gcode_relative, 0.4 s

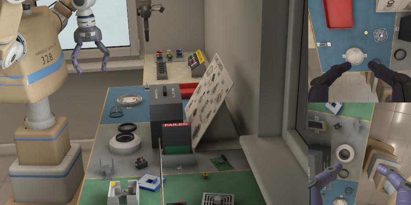R 326 -233 1115, 0 0 -100, -97 -25 0, 64, tips 0 -40 146, 0 40 147. L 441 317 1091, 0 -1 -100, 15 -99 1, 30, tips 0 24 146, 0 -23 146. Base. Camera 733 -1599 1526, -13 92 -36, 99 12 -6

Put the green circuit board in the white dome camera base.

T1 G91 G1 X-0.2 Y0.1 Z0.1 A0.0 B0.0 C0.0 S64.2
T2 G91 G1 X-0.1 Y0.1 Z0.1 A0.1 B0.1 C0.0 S30.7
M100 (base) 61.4 -100.5 -8.6
